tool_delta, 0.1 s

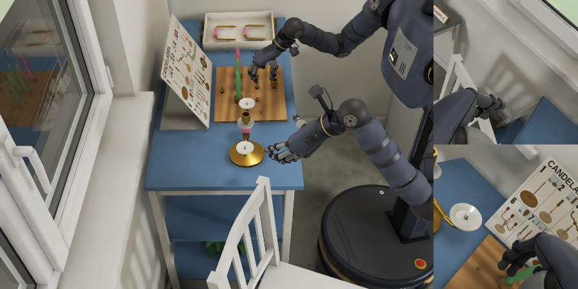R 107 1152 1454, 0 100 1, -99 0 -11, 40, tips 15 19 125, 24 74 125, 6 74 126, -10 41 66, -22 40 59. L 122 938 942, -39 55 74, 64 -42 64, 96, tips 15 12 123, 21 -106 124, 4 -106 125, -13 -107 122, -28 -104 102. Base. Camera 1332, -4 72 70, 100 6 0

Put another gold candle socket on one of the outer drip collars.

R454477514500500488501t500500500i500500500r500500500l500500500 L500500500500500500500 B500500500
